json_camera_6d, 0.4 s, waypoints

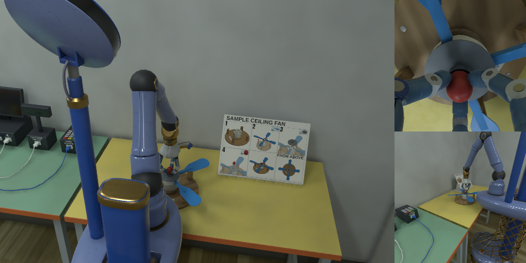R -123 171 1725, -4 84 55, -24 52 -82, 23, tips 0 -20 146, 16 9 146, -18 10 146. Base. Camera 1210, 4 -84 -54
{"arm": {"position": [-0.123, 0.171, 1.725], "rotation": [0.971, 0.159, -0.177, -0.235, 0.524, -0.818], "gripper": 0.023, "thumb": [0.000, -0.020, 0.146], "index": [0.016, 0.009, 0.146], "middle": [-0.018, 0.010, 0.146]}, "base": [0.000, 0.000, 0.000]}

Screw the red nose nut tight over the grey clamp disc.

{"arm": {"position": [-0.124, 0.173, 1.725], "rotation": [0.988, 0.118, -0.101, -0.149, 0.532, -0.834], "gripper": 0.024, "thumb": [0.000, -0.021, 0.146], "index": [0.017, 0.009, 0.146], "middle": [-0.019, 0.010, 0.146]}, "base": [0.000, 0.000, 0.000]}
